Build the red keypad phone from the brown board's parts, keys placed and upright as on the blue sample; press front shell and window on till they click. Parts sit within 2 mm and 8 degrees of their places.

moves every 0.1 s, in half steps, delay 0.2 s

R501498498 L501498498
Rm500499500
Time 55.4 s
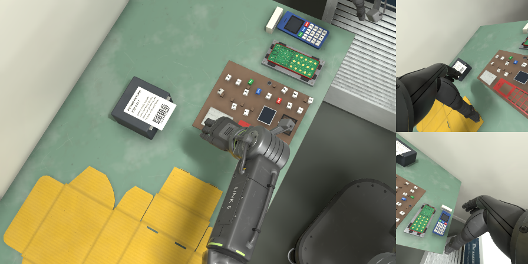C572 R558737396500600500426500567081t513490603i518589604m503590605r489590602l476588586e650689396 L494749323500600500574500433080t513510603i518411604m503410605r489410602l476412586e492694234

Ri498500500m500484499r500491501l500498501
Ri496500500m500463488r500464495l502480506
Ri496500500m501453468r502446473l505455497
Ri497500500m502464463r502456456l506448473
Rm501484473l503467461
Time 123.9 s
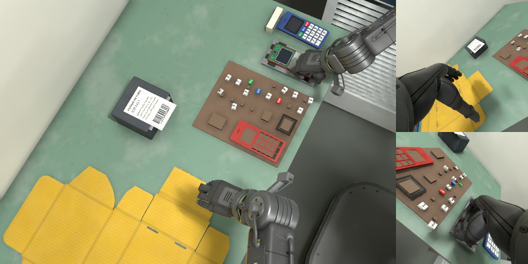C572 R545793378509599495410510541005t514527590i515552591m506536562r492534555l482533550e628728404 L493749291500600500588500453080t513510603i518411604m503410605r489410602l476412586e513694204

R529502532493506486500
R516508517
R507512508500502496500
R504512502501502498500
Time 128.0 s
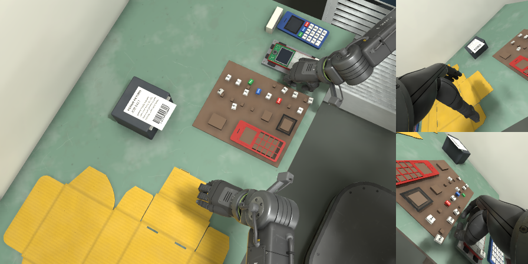C572 R538793370498600501407498536005t514527590i515552591m506536562r492534555l482533550e622732403 L493749291500600500588500453080t513510603i518411604m503410605r489410602l476412586e513694204

hold
hold
hold
R502506496
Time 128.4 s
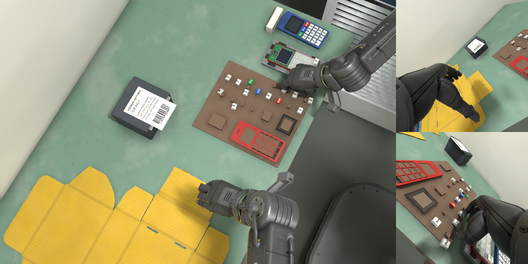C572 R536795368496600501406496535005t514527590i515552591m506536562r492534555l482533550e621734402 L493749291500600500588500453080t513510603i518411604m503410605r489410602l476412586e513694204

R499512493
R498516495
R499514497
R501510498
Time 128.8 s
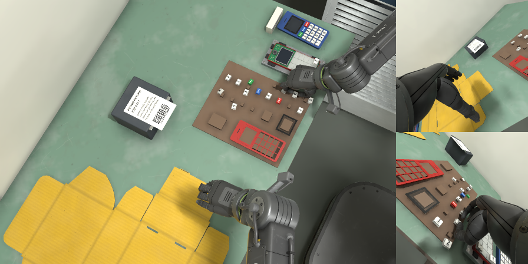C572 R536797368496600501406496535005t514527590i515552591m506536562r492534555l482533550e620734402 L493749291500600500588500453080t513510603i518411604m503410605r489410602l476412586e513694204

hold
hold
hold
Rt500504500i500495500
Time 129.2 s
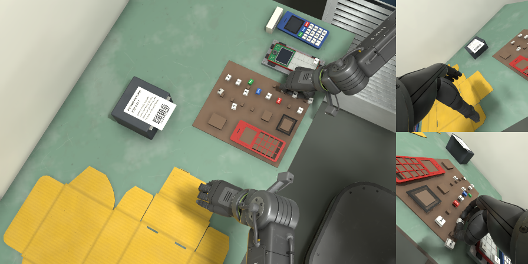C572 R536798367496600501406496535005t514527590i515552591m506536562r492534555l482533550e620736401 L493749291500600500588500453080t513510603i518411604m503410605r489410602l476412586e513694204

hold
hold
Rt500498500i500499500
Rt501501499i501497499l501500499
Rm500500498r500500498l501500498
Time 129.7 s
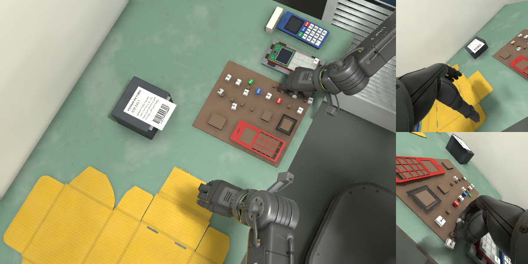C572 R536798367496600501406496535000t514530591i515549592m506536562r492534555l482533550e620736401 L493749291500600500588500453080t513510603i518411604m503410605r489410602l476412586e513694204

R503498499t500503499
R503494499m500500497r500500498l500500498
R503486499i500497499r499500498
R501476498m500500498l500501498
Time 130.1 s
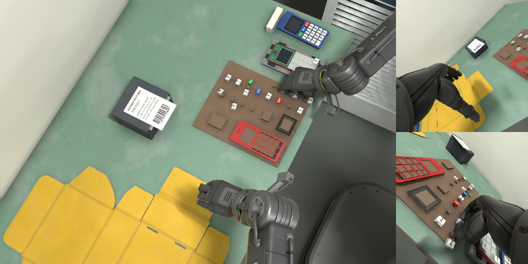C572 R536798367496600501406496535000t515529590i516548592m506536560r492534553l483533548e620736401 L493749291500600500588500453080t513510603i518411604m503410605r489410602l476412586e513694204

R501474498
hold
Rm500501499r500501499
hold
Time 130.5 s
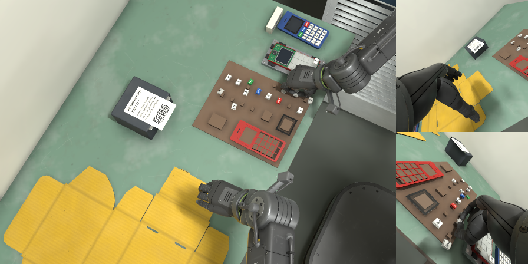C572 R536795367496600501406496535000t514529591i515548592m506536558r491534552l482534546e620734402 L493749291500600500588500453080t513510603i518411604m503410605r489410602l476412586e513694204

hold
R505488504499504497500
R509478513497508496500
R519468529496514494500
R531468546494518490500
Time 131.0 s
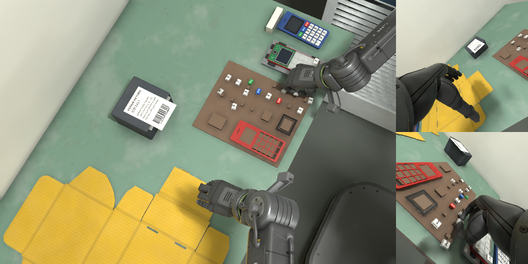C572 R536794368497600501407497536001t514529591i515548592m506537557r491534551l482534546e620734402 L493749291500600500588500453080t513510603i518411604m503410605r489410602l476412586e513694204

R544478561493520488500
R550492571493520488500
R545506564494518488500
R536518550497514492500
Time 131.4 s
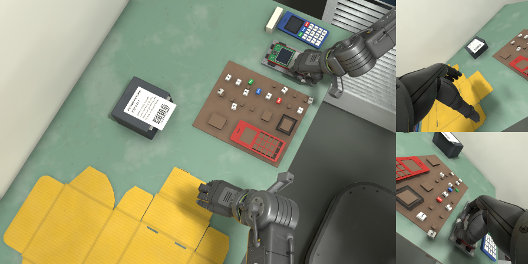C572 R542789376503600497411504546001t514529591i515548592m506537557r491534551l482534546e626730403 L493749291500600500588500453080t513510603i518411604m503410605r489410602l476412586e513694204

R523524531498508495500e515494501
R512526517
R506520505
R504516500
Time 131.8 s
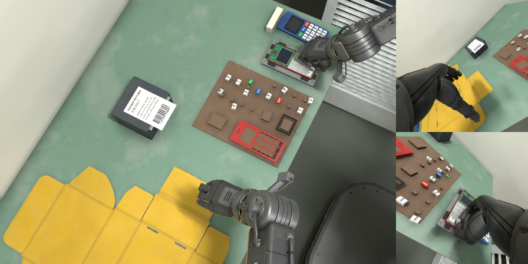C572 R548792385507600494415509553001t514529591i515548592m506537557r491534551l482534546e633728404 L493749291500600500588500453080t513510603i518411604m503410605r489410602l476412586e513694204

R503512499
R501508498
R499504497
hold
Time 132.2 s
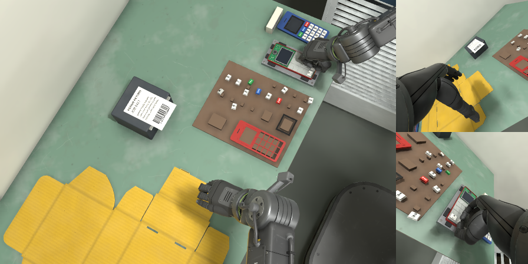C572 R549795385507600494415509553001t514529591i515548592m506537557r491534551l482534546e633728403 L493749291500600500588500453080t513510603i518411604m503410605r489410602l476412586e513694204

R497500496
R497500496
hold
R499498497
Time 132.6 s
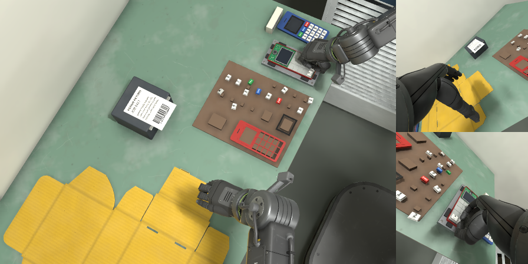C572 R548796385507600494416509553001t514529591i515548592m506537557r491534551l482534546e633729403 L493749291500600500588500453080t513510603i518411604m503410605r489410602l476412586e513694204

hold
hold
hold
Rt500501499i500499499
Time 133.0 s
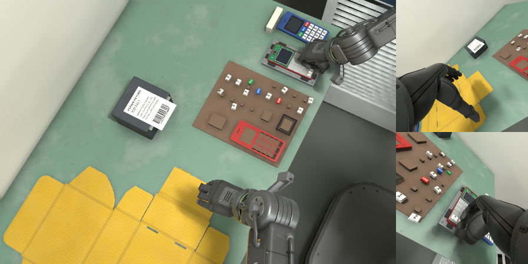C572 R548796385507600494416509553001t514529591i515548592m506537557r491534551l482534546e632729403 L493749291500600500588500453080t513510603i518411604m503410605r489410602l476412586e513694204

Rt500499500i500499500
Ri500501500
Rt500498500i500502500
Rt500497500i499505500m500500501r500500501
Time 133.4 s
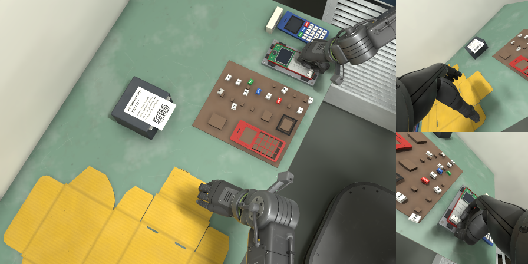C572 R548796385507600494416509553001t514529591i515548592m506537557r491534551l482534546e632729403 L493749291500600500588500453080t513510603i518411604m503410605r489410602l476412586e513694204

Rt500499500m500500503r500500502l500500501
Ri500502500m500500504r500500503
Rr500500502l500500502
R503496499m499500502r500500502
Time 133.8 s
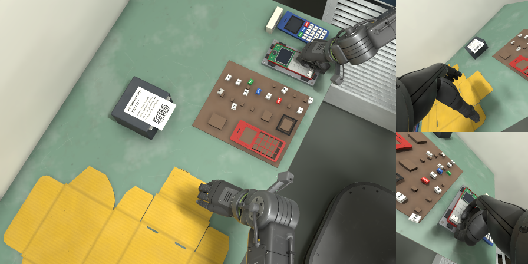C572 R548796385507600494415509553006t514527591i515552592m506537559r492534552l482534547e632729403 L493749291500600500588500453080t513510603i518411604m503410605r489410602l476412586e513694204

R503490499m499500502
R504484500498500499500r500500502l500500501
R505484503498498495500m500500501
R514486509494494488500
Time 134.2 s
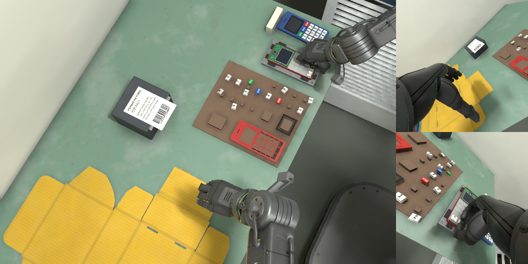C572 R548795385507600494415509553005t514527591i515552592m505537562r492534554l482534548e632729403 L493749291500600500588500453080t513510603i518411604m503410605r489410602l476412586e513694204

R525486517493492483500
R533490520491492482500
R531494519492492485500
R521504512494494488500
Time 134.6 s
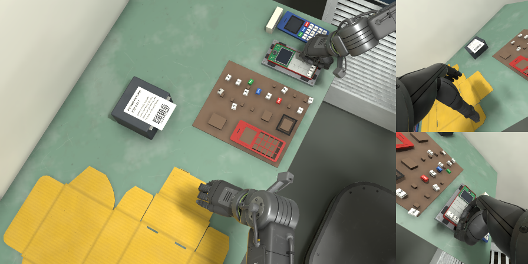C572 R551793386515599491415517549005t514527591i515552592m505537562r492534556l482534549e634727404 L493749291500600500588500453080t513510603i518411604m503410605r489410602l476412586e513694204

R511510505
R504512500
R503512499
R501508498
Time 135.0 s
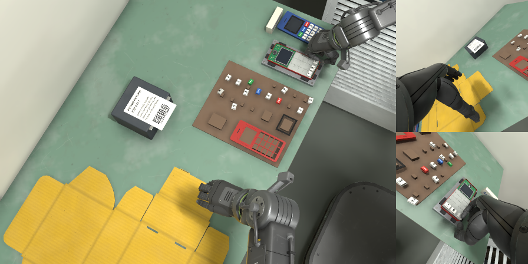C572 R554793389521597488414524546005t514527591i515552592m505537562r492534556l482534549e636726404 L493749291500600500588500453080t513510603i518411604m503410605r489410602l476412586e513694204

hold
R500502496
R499502493i499501500
R499502493
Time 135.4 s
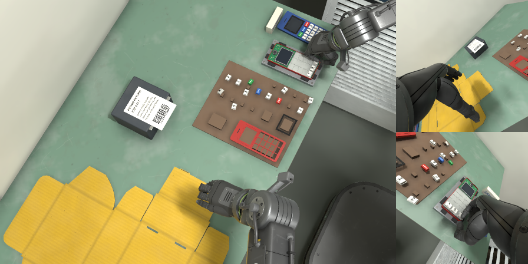C572 R554795389521597489414524546005t514527591i515551591m505537562r492534556l482534549e636726404 L493749291500600500588500453080t513510603i518411604m503410605r489410602l476412586e513694204

R499502493
R499500493
R499500493i499502501
R500498496
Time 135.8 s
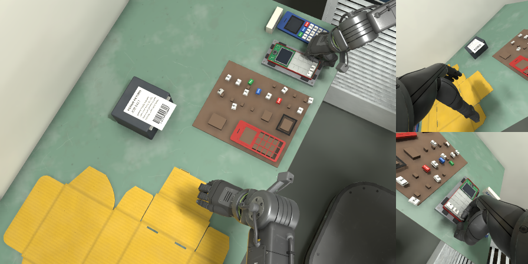C572 R554795388521597489415524546004t514527591i515551591m505537562r492534556l482534549e635727404 L493749291500600500588500453080t513510603i518411604m503410605r489410602l476412586e513694204

R501492498
R502484505i499502502
R505474518i500500501
R506476520i500499500
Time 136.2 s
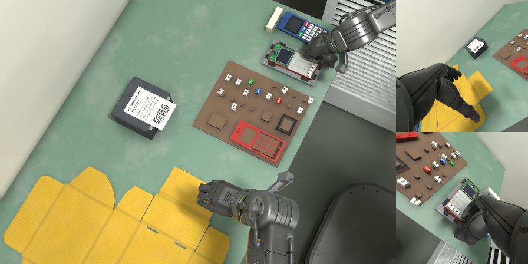C572 R554794387521597489415524546005t514527591i515553592m505537562r492534556l482534549e635727404 L493749291500600500588500453080t513510603i518411604m503410605r489410602l476412586e513694204

R504484515
Ri500499499
R502496501
hold
